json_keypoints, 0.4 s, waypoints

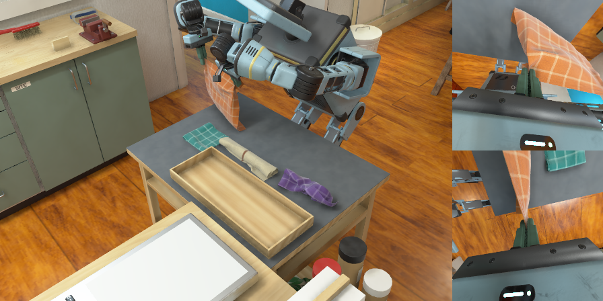R 438 -223 1062, 0 22 -97, 100 0 0, 2. L 439 -17 1044, -40 -16 -90, 6 -99 15, 3. Base. Camera 1408 1125 1890, -48 -62 -62, -76 65 -6
{"right": {"points": [438.0, -250.3, 1178.6, 426.6, -223.3, 1061.8, 448.6, -223.3, 1061.7]}, "left": {"points": [487.0, 2.2, 1152.3, 439.3, -27.8, 1045.8, 438.0, -5.3, 1042.5]}, "base": [0.0, 0.0, 0.000]}

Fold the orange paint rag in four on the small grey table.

{"right": {"points": [391.7, -255.7, 1204.3, 378.6, -224.5, 1088.6, 403.1, -224.6, 1088.3]}, "left": {"points": [448.3, 5.7, 1172.3, 393.0, -26.1, 1069.9, 391.3, -1.7, 1066.2]}}
